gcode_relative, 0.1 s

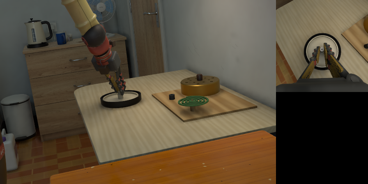R 540 497 60, 24 49 -84, 90 -44 0, 14. Camera 505 -918 417, 7 96 -26, 99 -11 -11

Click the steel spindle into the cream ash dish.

G91 G1 X-0.2 Y-0.2 Z-2.1 A0.0 B0.0 C0.0 S0.0
